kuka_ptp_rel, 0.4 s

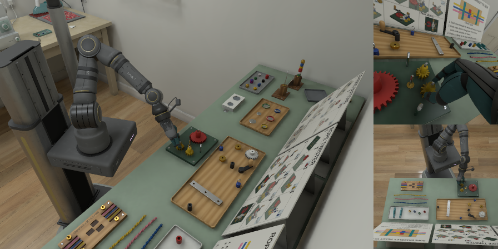R joints -110 44 -91 138 13 24 92, 418 54 43, 37 15 -92, 36 -93 -1, 14, tips 13 21 105, 13 58 105, 6 38 60. Torso joints 428. Base. Camera 629 -724 826, -17 74 -65, 97 23 0

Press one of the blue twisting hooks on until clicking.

PTP_REL {A1 7.71, A2 -0.75, A3 -2.69, A4 -8.34, A5 -1.61, A6 7.02, A7 -1.42}
GRIP(12.0)
SET_index({index_x 0.0, index_y -1.2, index_z 0.0})
SET_middle({middle_x 0.0, middle_y -1.2, middle_z 2.2})
